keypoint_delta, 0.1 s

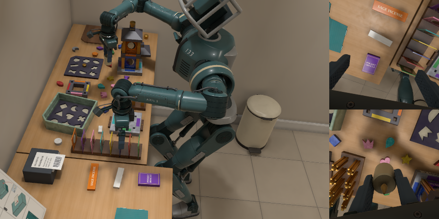R -162 1020 1466, 0 100 0, -47 0 88, 35. L -51 966 908, 0 100 0, -15 0 99, 110. Base. Camera 1223, 8 67 74, 99 -12 0

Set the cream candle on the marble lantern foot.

R524491444497500503502500495 L500500500 B500500500
